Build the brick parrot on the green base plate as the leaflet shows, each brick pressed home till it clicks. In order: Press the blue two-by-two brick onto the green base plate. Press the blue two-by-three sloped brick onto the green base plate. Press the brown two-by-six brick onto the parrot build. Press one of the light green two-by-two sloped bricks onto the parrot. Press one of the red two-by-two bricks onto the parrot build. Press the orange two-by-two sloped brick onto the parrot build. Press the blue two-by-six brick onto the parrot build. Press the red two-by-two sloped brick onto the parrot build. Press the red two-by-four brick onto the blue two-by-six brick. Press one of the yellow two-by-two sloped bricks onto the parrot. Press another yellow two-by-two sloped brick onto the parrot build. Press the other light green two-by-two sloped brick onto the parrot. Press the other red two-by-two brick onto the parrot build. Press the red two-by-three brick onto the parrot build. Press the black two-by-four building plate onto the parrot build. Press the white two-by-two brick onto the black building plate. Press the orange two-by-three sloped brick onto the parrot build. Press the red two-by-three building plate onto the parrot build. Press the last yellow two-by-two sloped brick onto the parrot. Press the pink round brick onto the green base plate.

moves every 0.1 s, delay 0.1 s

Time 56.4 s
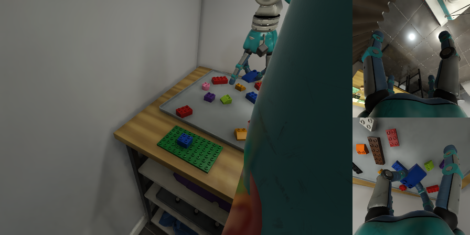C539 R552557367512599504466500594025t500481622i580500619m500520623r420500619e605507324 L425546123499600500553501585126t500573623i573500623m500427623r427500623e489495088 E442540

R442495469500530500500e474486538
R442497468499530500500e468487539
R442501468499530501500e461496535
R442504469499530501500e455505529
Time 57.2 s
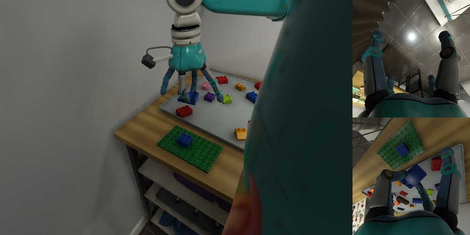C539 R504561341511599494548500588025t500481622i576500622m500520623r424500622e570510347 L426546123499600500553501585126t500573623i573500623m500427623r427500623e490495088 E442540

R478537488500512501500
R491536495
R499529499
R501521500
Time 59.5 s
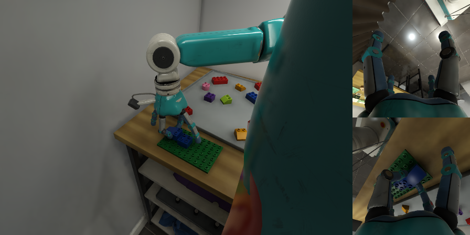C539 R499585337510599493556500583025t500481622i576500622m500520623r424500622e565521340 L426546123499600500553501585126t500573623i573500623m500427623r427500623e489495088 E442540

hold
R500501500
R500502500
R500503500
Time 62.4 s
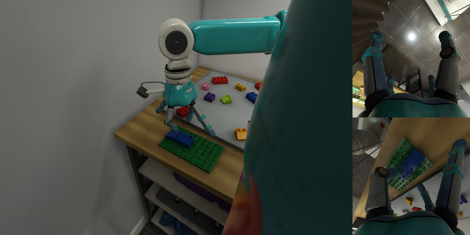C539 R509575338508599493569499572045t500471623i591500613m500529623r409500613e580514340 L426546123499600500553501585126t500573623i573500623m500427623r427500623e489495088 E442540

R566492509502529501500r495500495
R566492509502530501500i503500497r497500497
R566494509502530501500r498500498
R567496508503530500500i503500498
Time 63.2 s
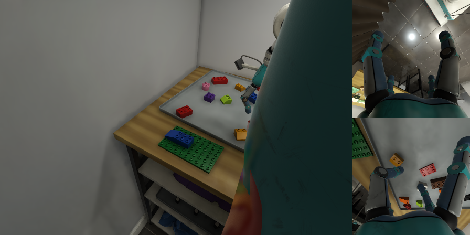C539 R565572346500600497600500492045t500470623i595500609m500529623r409500613e621498304 L425546123499600499553501585126t500573623i573500623m500427623r427500623e489495088 E442540

R547506505502521499500e500527452
R538505504502517499500e494525464
R526503504501512499500e492521476
R517502503500508499500e492517485
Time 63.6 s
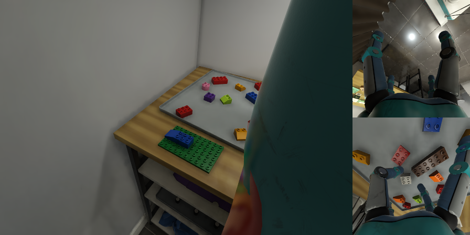C539 R584575348500600500593500463045t500470623i596500608m500529623r410500614e619508287 L425546123499600500553501585126t500573623i573500623m500427623r427500623e489495088 E442540

R509501501500504499500e495510492
hold
hold
hold
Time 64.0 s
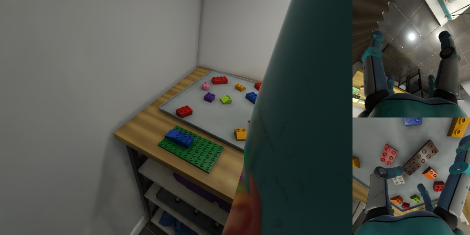C539 R587575349501600500591499458045t500470623i596500608m500529623r410500614e618510285 L425546123499600500553501585126t500573623i573500623m500427623r427500623e489495088 E442540

hold
R498506501500500501500
R497514502501501501500
R498520502
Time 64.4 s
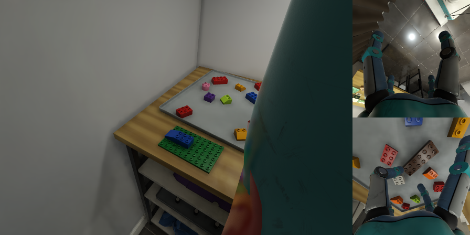C539 R587577349500600500591500458045t500470623i596500608m500529623r410500614e617512285 L425546123499600500553501585126t500573623i573500623m500427623r427500623e489495088 E442540

R499522501
R499518500500500501500
R499512500
R500506500
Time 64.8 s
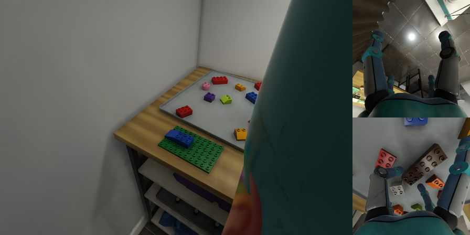C539 R586586349499600500590501457045t500470623i596500608m500529623r410500614e615516285 L425546123499600500553501585126t500573623i573500623m500427623r427500623e489495088 E442540

R500502500
hold
hold
R500501500
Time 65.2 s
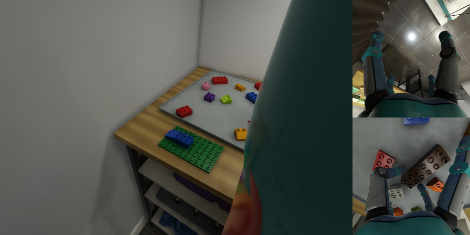C539 R586587349499600501590501457045t500470623i596500608m500529623r410500614e614516285 L425546123499600500553501585126t500573623i573500623m500427623r427500623e489495088 E442540

R500502500
R500502500
hold
hold
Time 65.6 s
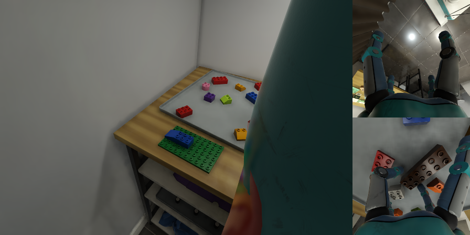C539 R586588349499600501590501457045t500470623i596500608m500529623r410500614e614516285 L425546123499600500553501585126t500573623i573500623m500427623r427500623e489495088 E442540

hold
Rt500504500m500496500r494500495
hold
Rm500496500
Rt500504500m500496500r497500497
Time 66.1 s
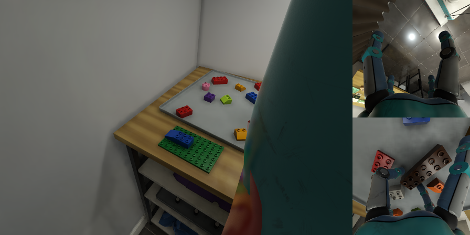C539 R586588349499600501590501457038t500474623i596500608m500526623r405500610e614516285 L425546123499600500553501585126t500573623i573500623m500427623r427500623e489495088 E442540

Rt500504501m500496501
Rm500496500
Rt500504500m500495500
Rt500505500m500495500
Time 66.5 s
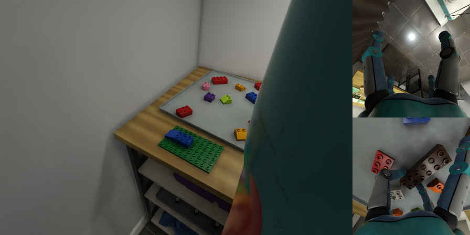C539 R586588349499600501590501457029t500479623i596500608m500521623r407500611e614516285 L425546123499600500553501585126t500573623i573500623m500427623r427500623e489495088 E442540

Rt500502500m500499500
Rt500510495i498500502m500486493r498500498
Rt500518489i495500504m500473484r501500500
Rt500524485i495500504m500466476r503500502
R500493500i495500504m500467477r504500503
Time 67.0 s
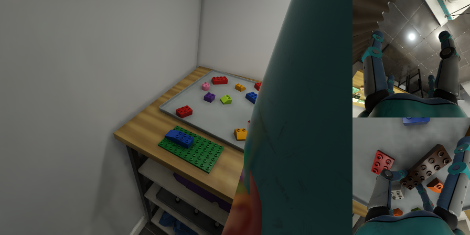C539 R586588349499600501590501457025t500481622i593500611m500520623r410500614e614516285 L425546123499600500553501585126t500573623i573500623m500427623r427500623e489495088 E442540

R500483500i495500504r503500502
R495472499500495500500i495500504r502500501
R487463497500485500500i494500504
R478465495500473500500i494500504r499500499
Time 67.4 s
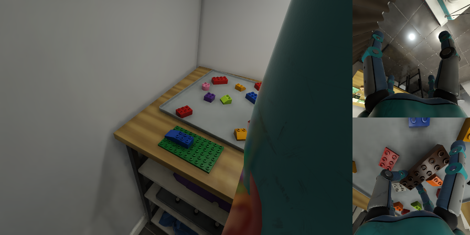C539 R584578349499600501594501466025t500481622i587500616m500520622r418500619e617512286 L425546123499600500553501585126t500573623i573500623m500427623r427500623e489495088 E442540

R469477493500462500500t500522487i494500504e509481519
R465488492500456500500i494500503r497500498e506483524
R464492492500455500500i494500503
R463493492500455500500
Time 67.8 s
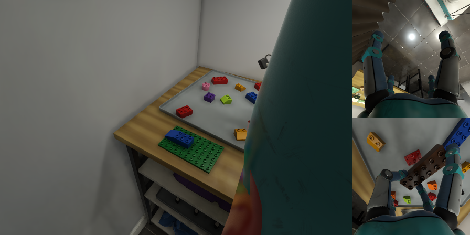C539 R570571345499600500596501526025t500481622i583500618m500520622r419500620e620505295 L425546123499600500553501585126t500573623i573500623m500427623r427500623e489495088 E442540

R463494492500455500500i494500503
R464495492500455500500
R464497492500455500500
R464498491500455500500
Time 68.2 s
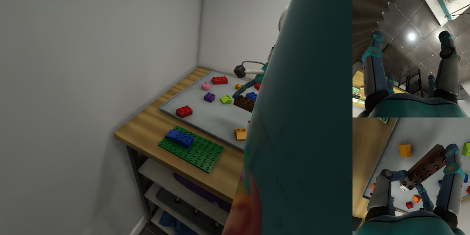C539 R554569342500600500559500581025t500481622i582500618m500520622r418500620e617502309 L425546123499600500553501585126t500573623i573500623m500427623r427500623e489495088 E442540

R464499491500455500500
R464501491500455500500
R464503492500456500500
R464504492500456500500
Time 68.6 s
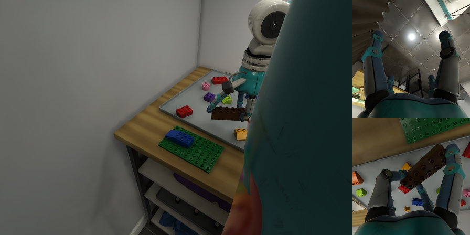C539 R539570338501600500495500600025t500481622i582500618m500520622r418500619e608501325 L425546123499600500553501585126t500573623i573500623m500427623r427500623e489495088 E442540

R464504492499455500500
R465504492499457501500
R468505492500460501500
R473508493500466500500
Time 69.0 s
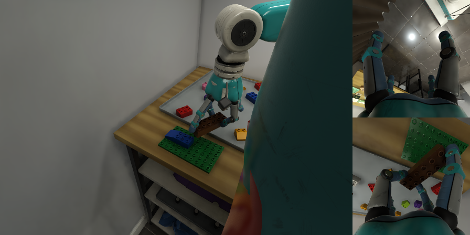C539 R524573334500600500436500577025t500481622i582500618m500520622r418500619e594504337 L426546123499600500553501585126t500573623i573500623m500427623r427500623e489495088 E442540

R479513495500474500500
R486515497500483500500
R494514498
R499510499
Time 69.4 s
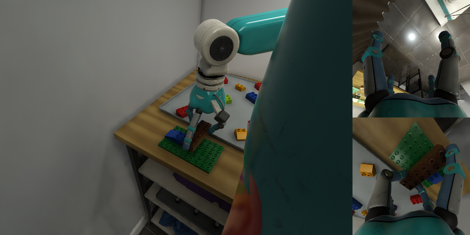C539 R517579333501600500418500557025t500481622i582500618m500520622r418500619e587509339 L426546123499600500553501585126t500573623i573500623m500427623r427500623e490495088 E442540

R501505500499500501500
hold
R500500500
hold
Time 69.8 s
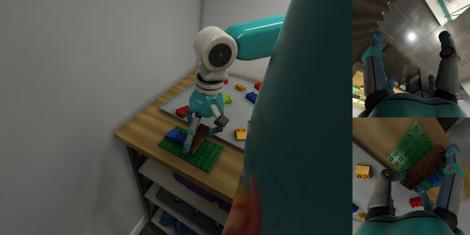C539 R518581333500600499418500557025t500481622i582500618m500520622r418500619e587510338 L426546123499600500553501585126t500573623i573500623m500427623r427500623e489495088 E442540

R500499500
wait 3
R501500500
R503501499498499501500
R504502499
